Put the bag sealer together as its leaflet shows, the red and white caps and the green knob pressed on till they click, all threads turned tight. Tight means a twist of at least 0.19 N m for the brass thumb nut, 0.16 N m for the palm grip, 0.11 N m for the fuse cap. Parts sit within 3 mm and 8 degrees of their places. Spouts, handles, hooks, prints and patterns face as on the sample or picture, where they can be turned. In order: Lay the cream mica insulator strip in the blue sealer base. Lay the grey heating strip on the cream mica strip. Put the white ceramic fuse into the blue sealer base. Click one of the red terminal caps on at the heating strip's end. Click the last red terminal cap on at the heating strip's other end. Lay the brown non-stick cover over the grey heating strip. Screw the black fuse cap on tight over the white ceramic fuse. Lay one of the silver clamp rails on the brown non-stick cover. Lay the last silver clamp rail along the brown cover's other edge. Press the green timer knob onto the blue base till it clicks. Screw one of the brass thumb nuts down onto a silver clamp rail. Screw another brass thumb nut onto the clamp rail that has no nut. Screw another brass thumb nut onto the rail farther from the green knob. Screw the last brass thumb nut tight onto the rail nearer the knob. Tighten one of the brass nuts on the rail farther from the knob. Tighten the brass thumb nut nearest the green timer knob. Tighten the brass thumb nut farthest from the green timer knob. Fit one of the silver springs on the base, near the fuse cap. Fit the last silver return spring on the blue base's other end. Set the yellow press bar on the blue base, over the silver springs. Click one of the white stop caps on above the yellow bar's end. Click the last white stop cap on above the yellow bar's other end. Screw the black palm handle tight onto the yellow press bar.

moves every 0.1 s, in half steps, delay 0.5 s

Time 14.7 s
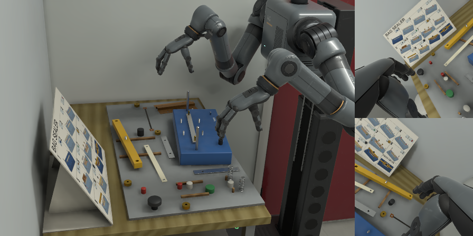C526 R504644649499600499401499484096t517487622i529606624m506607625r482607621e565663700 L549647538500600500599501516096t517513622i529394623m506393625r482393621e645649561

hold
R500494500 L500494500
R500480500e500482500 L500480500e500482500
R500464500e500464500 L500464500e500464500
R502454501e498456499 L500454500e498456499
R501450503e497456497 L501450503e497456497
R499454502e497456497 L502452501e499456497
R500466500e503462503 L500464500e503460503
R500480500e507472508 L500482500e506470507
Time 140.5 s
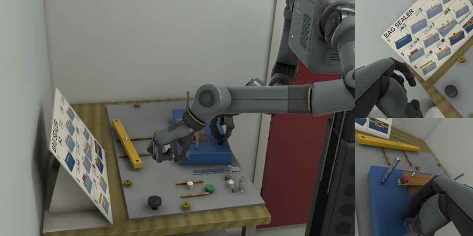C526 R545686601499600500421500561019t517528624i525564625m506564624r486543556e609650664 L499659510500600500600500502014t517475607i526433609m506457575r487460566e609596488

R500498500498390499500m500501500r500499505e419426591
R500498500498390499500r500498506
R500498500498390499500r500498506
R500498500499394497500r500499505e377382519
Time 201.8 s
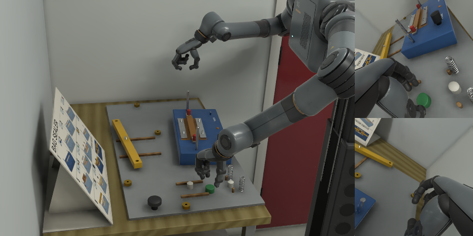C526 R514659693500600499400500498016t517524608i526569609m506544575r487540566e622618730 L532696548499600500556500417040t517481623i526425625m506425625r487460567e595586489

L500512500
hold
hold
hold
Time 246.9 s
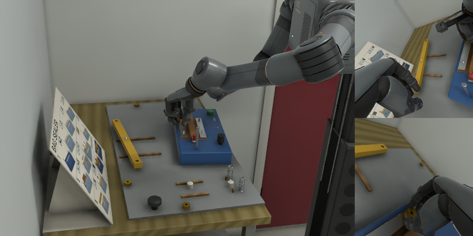C526 R511688641500600499443501582016t517531623i525565625m506562624r486542557e594646679 L507659573500600500583500444012t516467624i525439625m506439624r487460567e582580494

R502500501500390500500t500498500i500503500m500503500e508450613
R502500501500390500500t500497500i500503500m500503500
R502500501498390499500t499497500
R500500500498388499500t500498500m500502500r500499502
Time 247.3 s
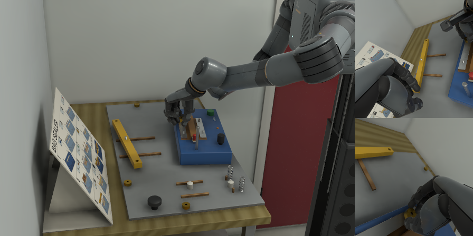C526 R510687641499600500423500564018t517530623i525565625m506563624r486542557e596644691 L507659573500600500583500444012t516467624i525439625m506439624r487460567e582580494

R500500500498390499500r500499505e436394568
R499498502498404499500t500499500m500502501r500499505
R498498504498418499500r500499506
R499498502498422499500r500499505
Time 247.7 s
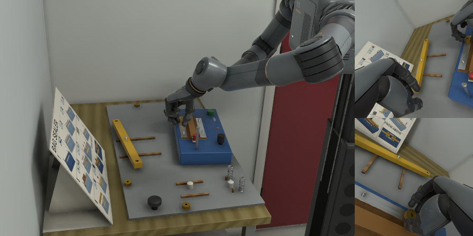C526 R510687641500600501400500497022t517528623i525568625m506565624r486542557e596635709 L507659573500600500583500444012t516467624i525439625m506439624r487460567e582580494

R498498504500424500500r500499504
R498498504501424498500r500500503
R500498500501418498500
R501498498499404497500
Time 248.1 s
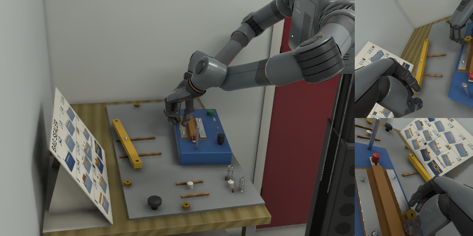C526 R511688641500600500432500427026t517526623i525569625m506567624r487541561e585615723 L507659573500600500583500444012t516467624i525439625m506439624r487460567e582580494

R499496497499394497500
R500496496499390497500
R500498496501388498500
R501500498501388498500
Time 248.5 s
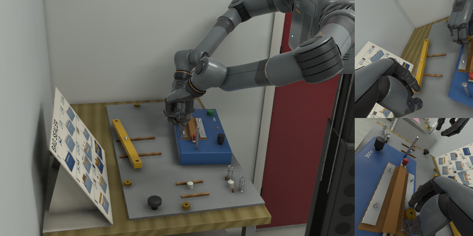C526 R510688642499600501490501400027t517525623i525569625m506568625r487540566e568601719 L507659573500600500583500444012t516467624i525439625m506439624r487460567e582580494

R501500498501388498500e455494409
R500500500502390501500
R500500500502390501500
R501500498503390499500e482490443
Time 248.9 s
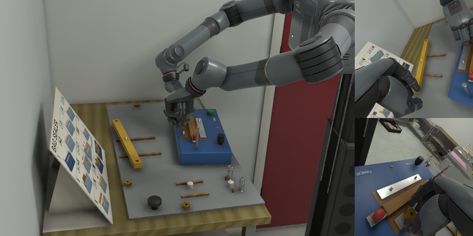C526 R510688642499600500564501423027t517525623i525569625m506568625r487540567e557605703 L507659573500600500583500444012t516467624i525439625m506439624r487460567e582580494

R500500500503388499500
R500502500502388501500
R501502498502408501500e493484492
R502500501503450499500
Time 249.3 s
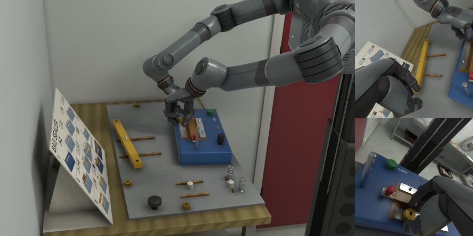C526 R510688641499600499599501486027t517525623i525569625m506568625r487540567e550604689 L507659573500600500583500444012t516467624i525439625m506439624r487460567e582580494

hold
hold
hold
hold
